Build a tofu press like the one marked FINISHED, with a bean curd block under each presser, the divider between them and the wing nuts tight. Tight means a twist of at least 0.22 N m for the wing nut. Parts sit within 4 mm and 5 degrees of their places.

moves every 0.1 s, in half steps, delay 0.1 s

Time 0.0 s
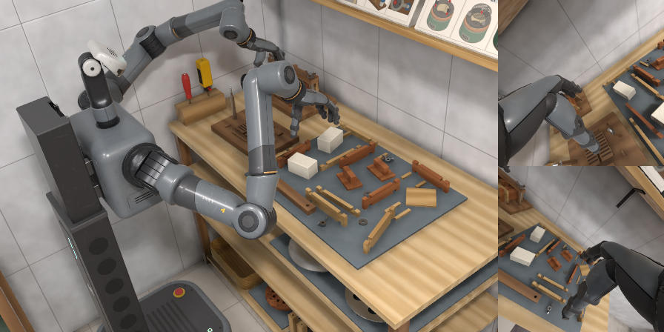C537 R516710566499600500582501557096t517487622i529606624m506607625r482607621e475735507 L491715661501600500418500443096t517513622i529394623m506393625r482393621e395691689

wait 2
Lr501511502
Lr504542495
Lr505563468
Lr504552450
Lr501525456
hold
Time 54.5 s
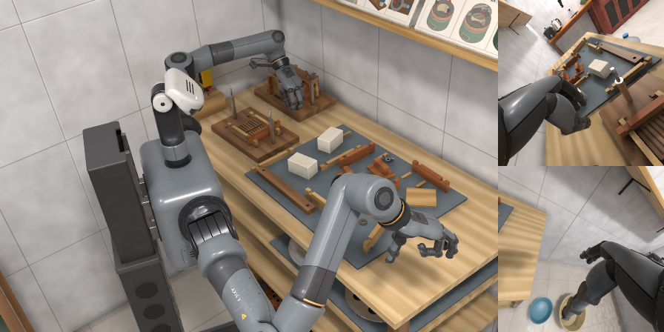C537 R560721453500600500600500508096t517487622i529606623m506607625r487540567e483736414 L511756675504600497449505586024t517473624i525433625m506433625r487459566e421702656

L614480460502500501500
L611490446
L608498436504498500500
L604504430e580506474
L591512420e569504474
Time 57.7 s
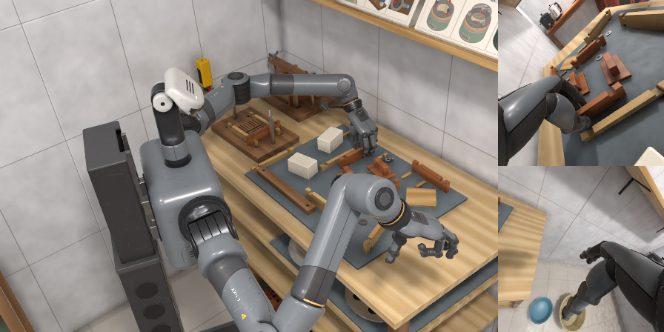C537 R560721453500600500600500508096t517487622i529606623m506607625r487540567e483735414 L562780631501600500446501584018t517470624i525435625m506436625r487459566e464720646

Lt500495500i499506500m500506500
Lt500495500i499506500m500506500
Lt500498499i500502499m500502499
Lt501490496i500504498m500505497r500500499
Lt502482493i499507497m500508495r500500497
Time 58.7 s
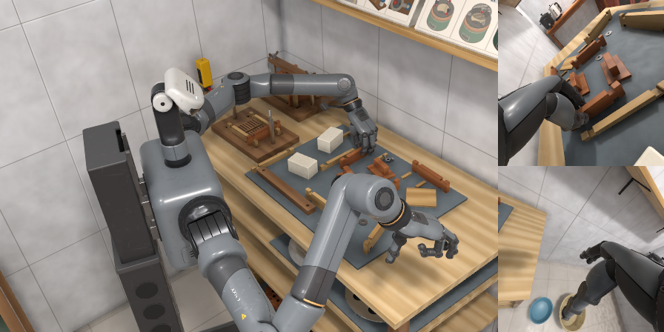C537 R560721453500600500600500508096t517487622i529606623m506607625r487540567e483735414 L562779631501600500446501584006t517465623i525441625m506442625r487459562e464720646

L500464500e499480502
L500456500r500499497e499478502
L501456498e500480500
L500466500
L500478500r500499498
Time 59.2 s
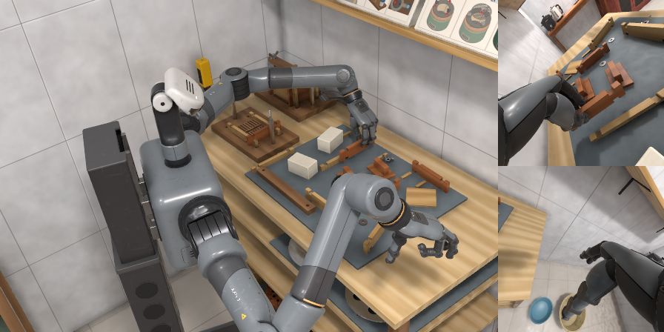C537 R560721453500600500600500508096t517487622i529606623m506607625r487540567e483736414 L562770631502600500447501584006t517465623i525441625m506442625r487458558e464715647

L500488500
hold
hold
hold
L494496509
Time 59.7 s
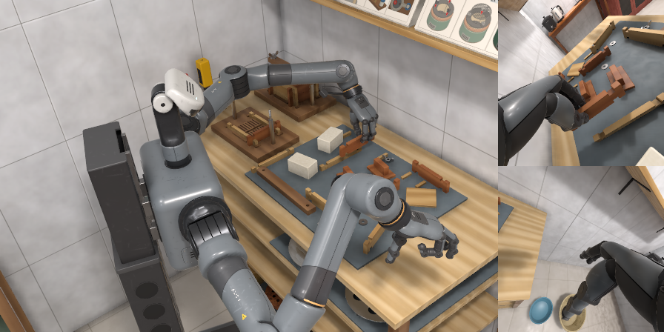C537 R560721453500600500600500508096t517487622i529606623m506607625r487540567e483736414 L562767631502600500446501584006t517465623i525441625m506442625r486457556e463714647

L489488521
L478478543
L467468564
L458458582
L453454593e473478513
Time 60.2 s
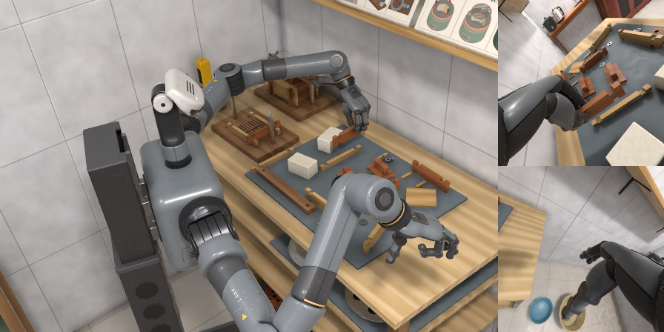C537 R560721453500600500600500508096t517487622i529606623m506607625r487540567e483736414 L556761642502600500447501585006t517465623i525441625m506442625r486457556e460713649

L448456596498498499500e469478513
L443458593e469482513
L432470589e460488514
L423480583e455488514
L413490577499498502500
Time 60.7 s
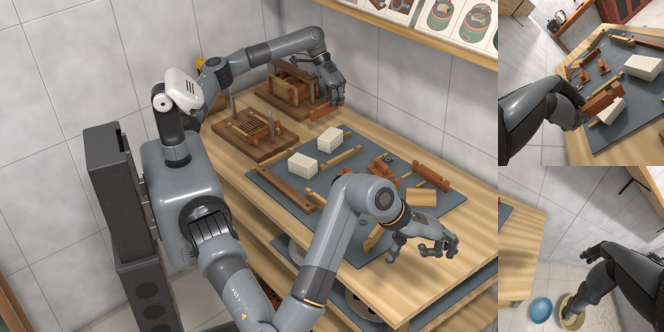C537 R560721453500600500600500509096t517487622i529606623m506607625r487540567e483736414 L539751667503600499446502584006t517465623i525441625m506442625r486457556e450708653

L406496572
L402498570
L403500569
L402504566497498501500
L400506561
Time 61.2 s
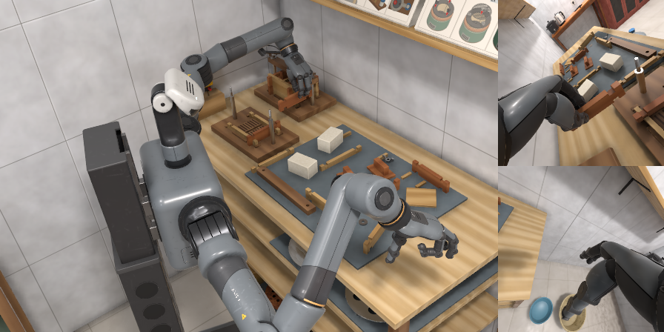C537 R560721453500600500600500509096t517487622i529606623m506607625r487540567e483736414 L513751686503600499445502583006t517465623i525441625m506442625r486457556e434706656

L396512548
L392518536
L388524526
L388530519498498499500
L399536515
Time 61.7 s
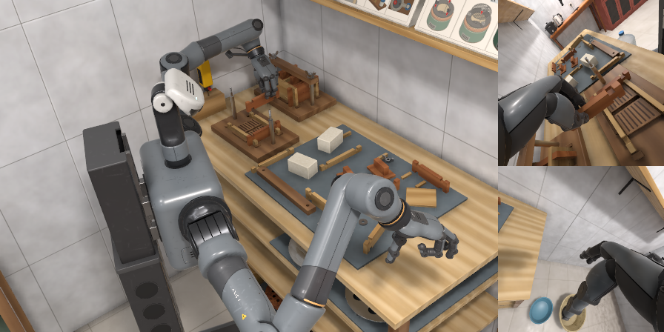C537 R560721453500600500600500509096t517487622i529606623m506607625r487540567e483736414 L483756697503600499444503583006t517465623i525441625m506442625r486457556e416702655

L411540511
L436542509
L459540505
L481530503
L495520502499500502500
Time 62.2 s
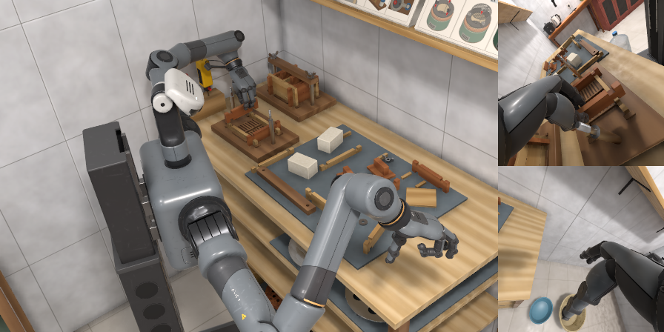C537 R560721453500600500600500509096t517487622i529606623m506607625r487540567e483736414 L465766699503600498444504583006t517465623i525441625m506442625r486457556e407697652

L500510500
L500504500
hold
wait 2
L501500498
L501502498
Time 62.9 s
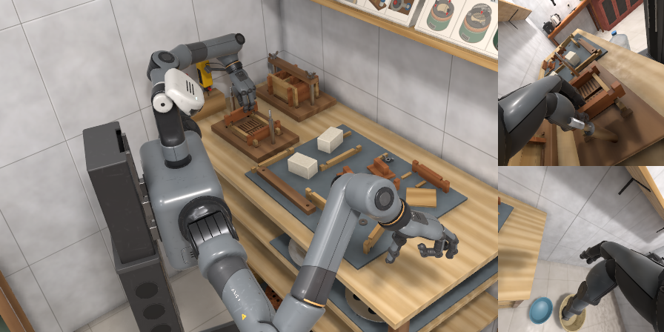C537 R560721453500600500600500508096t517487622i529606623m506607625r487540567e483736414 L465768699503600498444503583006t517465623i525441625m506442625r486457556e408698653

L500506500
L502512501
L502518501
L502522501
L500520500
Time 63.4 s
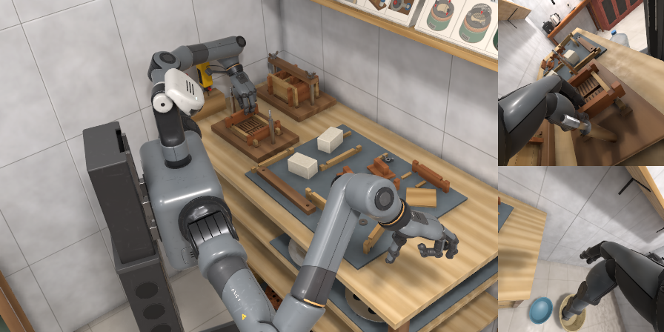C537 R560721453500600500600500508096t517487622i529606623m506607625r487540567e483736414 L466772699503600498444504583006t517465623i525441625m506442625r486457556e408699653

L500518500
L500512500
L500508500
hold
hold
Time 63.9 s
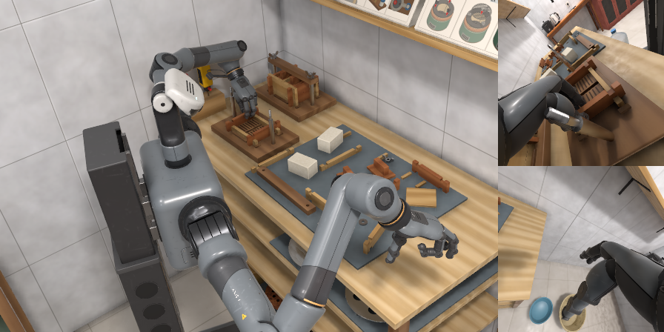C537 R560721453500600500600500508096t517487622i529606623m506607625r487540567e483736414 L466776699503600498444504583006t517465623i525441625m506442625r486457556e409701654

L500500500
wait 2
Lt501490497i500505498m500505498
Lt500501500i500501500m500501500
Li500499500m500499500
Lt500501500i500498500m500498500
Lt500501500i500498500m500498500
L500500500498502499500t500502500i500497500m500497500
Lt500505500i500496500m500495500r500501504
L500500500500500500500t500504500r500501505
Lt500502500r500500506
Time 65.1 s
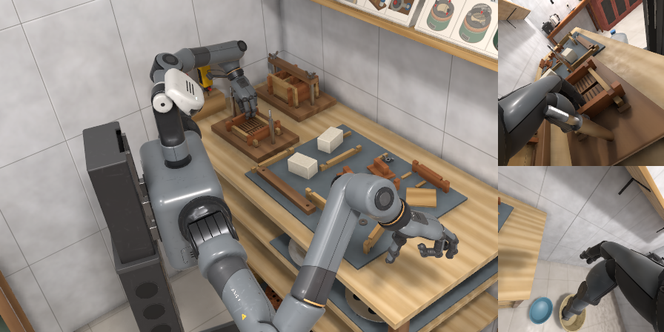C537 R560721453500600500600500508096t517487622i529606623m506607625r487540567e483736414 L466776699503600497444504583015t517469624i525437625m506437625r487458557e410701654

Lm500500499r500501506
L500496500
L500492500r500501504
L503480497
L507464492
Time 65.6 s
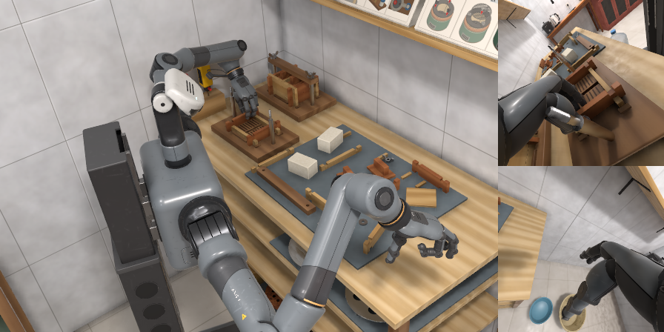C537 R560721453500600500600500508096t517487622i529606623m506607625r487540567e483736414 L466775699503600497444504583019t517471624i525435625m506436624r487459565e410701654

L518454482500498500500
L538450466500496500500
L559452446500496500500t500503500i500497500m500497500
L575458431500494500500
L585464422500494500500
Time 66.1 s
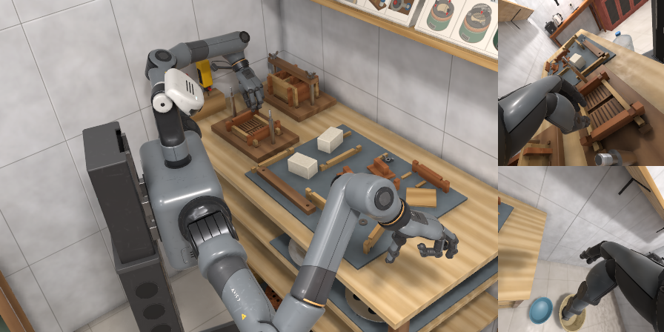C537 R560721453500600500600500508096t517487622i529606623m506607625r487540567e483736414 L474763692503600497442504582020t516471624i525435625m506435624r487459567e406696652

L587466419500494500500
L588468417501492498500
L586472416501492498500
L582478410500494500500
L575484405500494500500
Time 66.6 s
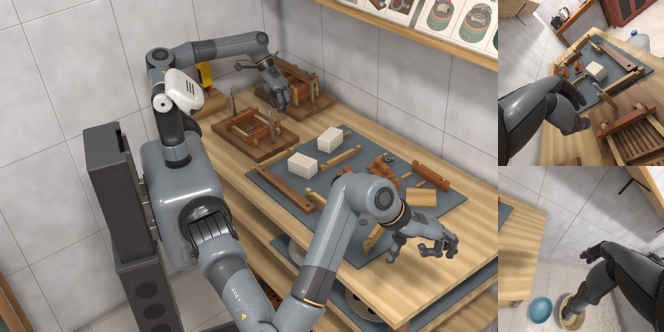C537 R560721453500600500600500508096t517487622i529606623m506607625r487540567e483736414 L498754670503600499437503578025t516474624i525432625m506433624r487459567e408695652

L570490401501494498500
L564496395501494498500e527504507
L563500392500494500500e533510509
L565498393501494498500e543520511
L563504394500494500500e550522510
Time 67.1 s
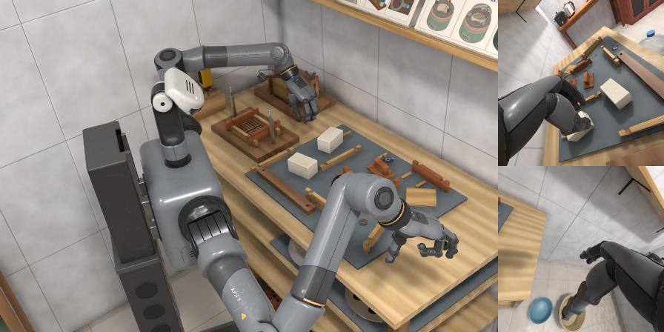C537 R560721453500600500600500508096t517487622i529606623m506607625r487540567e483735414 L518752643502600499433502574025t516474624i525432625m506433624r487459567e415698655

L563500394500494500500
L565500393501494498500
L565500393501494498500
L563502394501494498500
L559504392501494498500
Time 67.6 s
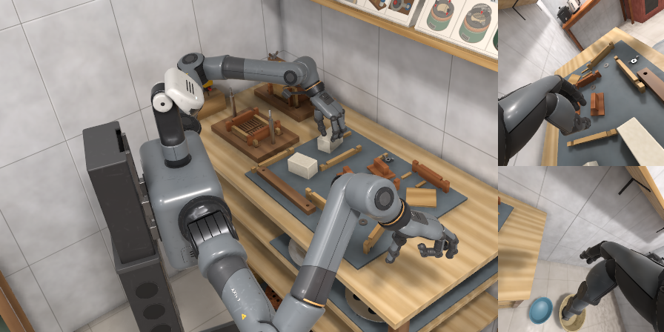C537 R560721453500600500600500508096t517487622i529606623m506607625r487540567e483736414 L536752614502600500429501570025t516474624i525432625m506433624r487459567e434705656

L553508390500494500500e587516477
L545512389500494500500e583510471
L537516383501494498500e578512467
L529520380501494498500
L527522381500494500500
